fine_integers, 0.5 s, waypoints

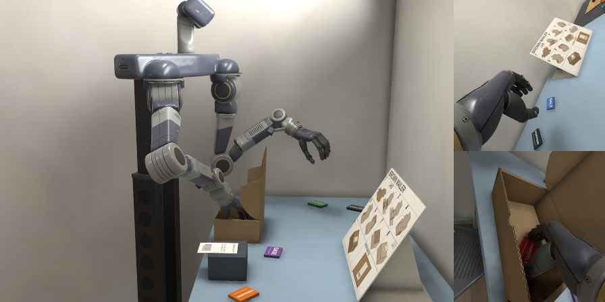R 241 -31 869, 0 0 -100, 35 94 0, 85, tips 15 -3 125, 21 96 126, 4 97 126, -12 97 122, -27 97 106. L 439 279 1088, 46 -3 -89, -82 38 -44, 41, tips 15 -19 124, 21 -75 125, 4 -74 126, -13 -75 122, -27 -77 109. Base. Camera 994 -1499 1486, -46 86 -20, 88 47 -1
24063,-3083,86874,5513,30898,28,8480,1509,-348,12452,2110,9551,12632,384,9714,12596,-1218,9682,12184,-2725,9712,10599,43853,27908,108800,-15142,22769,-4071,4051,1507,-1902,12419,2066,-7462,12503,369,-7445,12556,-1287,-7453,12173,-2715,-7711,10914,0,0,0

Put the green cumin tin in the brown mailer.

24033,-3139,90762,5512,30899,35,8537,1516,-388,12454,2111,9681,12542,384,9725,12509,-1213,9802,12167,-2725,9829,10595,43371,29469,107452,-17262,21610,-3808,4940,1506,-1428,12419,2067,-7935,12504,369,-7977,12493,-1289,-7988,12173,-2715,-8151,10916,-24,-9,0
